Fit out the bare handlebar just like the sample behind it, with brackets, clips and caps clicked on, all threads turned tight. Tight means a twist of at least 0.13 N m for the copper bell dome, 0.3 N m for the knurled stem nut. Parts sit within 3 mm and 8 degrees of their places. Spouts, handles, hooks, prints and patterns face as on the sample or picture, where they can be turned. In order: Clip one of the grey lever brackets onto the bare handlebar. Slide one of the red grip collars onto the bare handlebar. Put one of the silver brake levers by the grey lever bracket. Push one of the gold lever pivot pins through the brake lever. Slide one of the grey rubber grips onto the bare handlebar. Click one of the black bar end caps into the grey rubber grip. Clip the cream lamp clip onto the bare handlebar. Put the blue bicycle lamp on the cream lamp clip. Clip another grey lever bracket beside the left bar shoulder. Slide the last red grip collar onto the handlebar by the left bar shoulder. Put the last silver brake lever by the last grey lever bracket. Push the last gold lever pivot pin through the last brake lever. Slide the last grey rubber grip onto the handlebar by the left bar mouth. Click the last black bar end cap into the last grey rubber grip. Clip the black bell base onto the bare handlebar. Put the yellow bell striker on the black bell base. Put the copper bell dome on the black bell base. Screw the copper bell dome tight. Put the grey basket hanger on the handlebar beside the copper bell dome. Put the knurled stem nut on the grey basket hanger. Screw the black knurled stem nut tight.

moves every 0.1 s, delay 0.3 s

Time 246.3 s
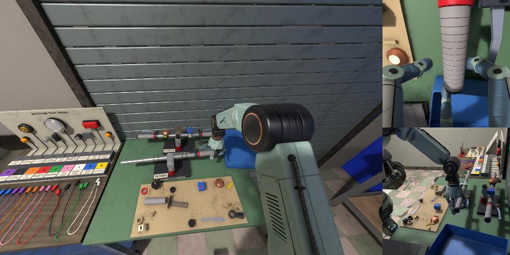C539 R533657379500600501541499591052t500467646i531519647m471517646e542545307

R500495501i502501500
hold
hold
hold
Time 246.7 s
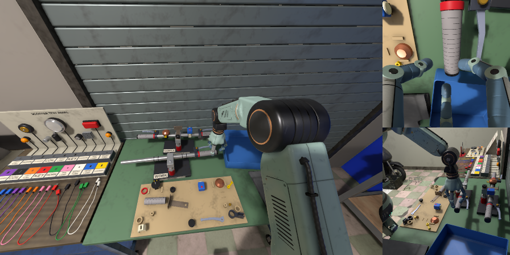C539 R533647380500600502541498591049t500467646i526515646m471517646e543540304

hold
R499500501
hold
R499500500
hold
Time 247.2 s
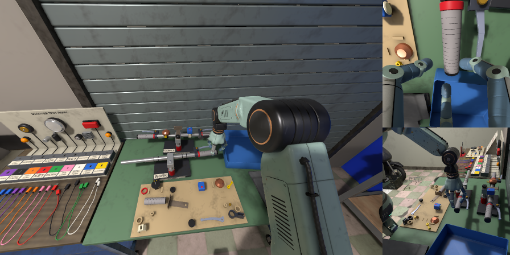C539 R533647380500600502541498591050t500467646i528516646m471517646e543541304

hold
R490501501498499506500
R480502502497498512500
R477503503497497514500
R478502503497497514500
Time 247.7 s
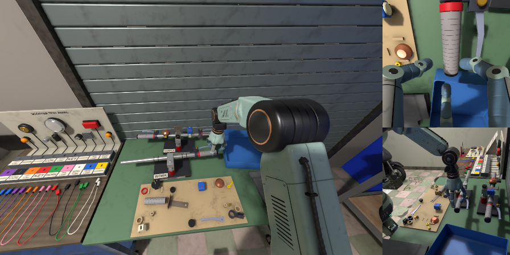C539 R532647380500600502541498591050t500467646i529516646m471517646e542541304

R487501502498498509500
R496500501
hold
hold
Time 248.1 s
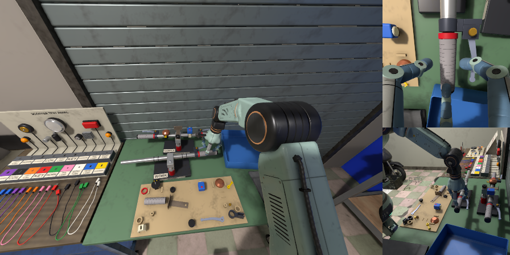C539 R523648381482598497536510593050t500467646i529516646m471517646e543544307

R495499497502506508500t500499500i501501500
R490498494503513516500
R489499492503516519500m499500501
R491501492503515519500
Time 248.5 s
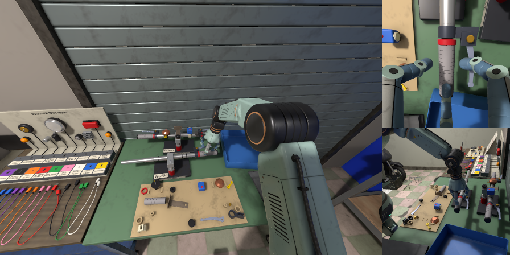C539 R521648381478597497536511593050t500467646i529516646m471517646e543544307

R493503492502514520500
R493504491500514521500
R493504492500513522500m497500501
R494503493500512521500
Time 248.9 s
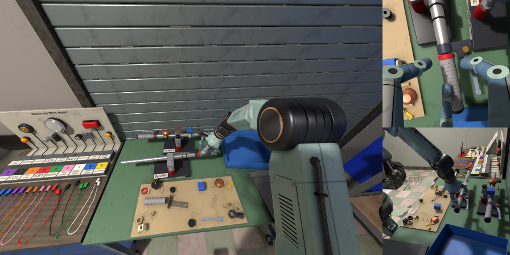C539 R516647378453588509552519584051t500466646i529517647m472517646e547540303

R494503492499512522500m500500499
R493503491498511522500m501500500
R491504490497511522500
R490504490497510521500
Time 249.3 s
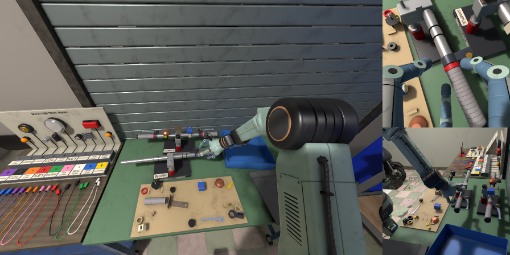C539 R513648375433572519558534574052t500466646i529517647m470517647e552540303

R494502494498506514500
hold
hold
R499507507
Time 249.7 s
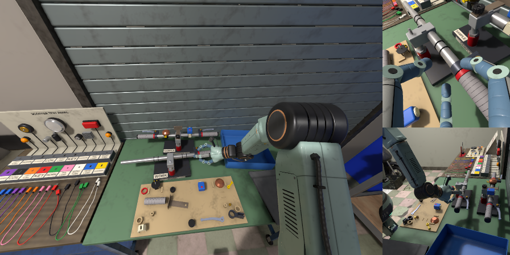C539 R509649371417547529554557562052t500466646i529517647m471517647e556544307

R499513513
R499515515
R500512513
R500507508
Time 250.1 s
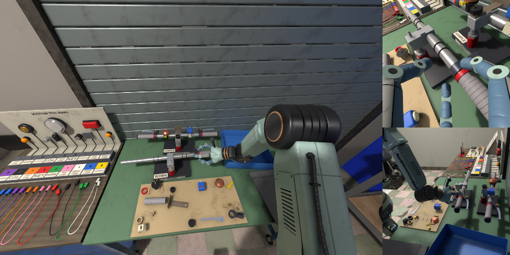C539 R509651373416545530553558562052t500466646i529517647m471517647e556547309

hold
hold
hold
Rt500505500i496498500m505497500
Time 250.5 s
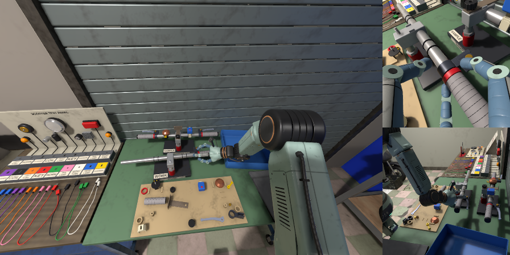C539 R509655377416545529553558562052t500466646i530517646m471517647e556552313

hold
Ri496498500m505497500
Rt500505500i495498500m504497500
Ri495498500m501499499
Ri495498500m501500499
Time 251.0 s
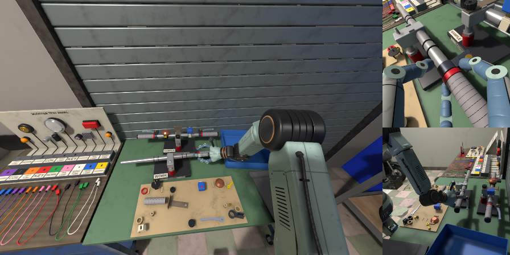C539 R509655377416545530553558562046t500469646i528516647m474515647e556552313

Rt500501499i495499498m505497498
Rt500507497i488495495m514493495
Rt500513494i482490491m521488490
Rt500516493i478488489m525486487
Rt500510496
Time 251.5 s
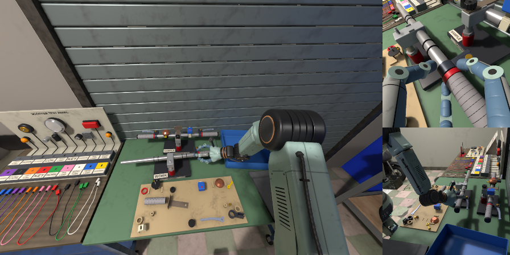C539 R509655377416545530553558562038t500475646i524513646m476514647e556552313

Rt500502500i483493493m519492491
Rt500495503i491497497m512497496
Rt500494503i492498498m511498497
Rt500494502i494499498m509499497
Rt500496501i495500498m507499497
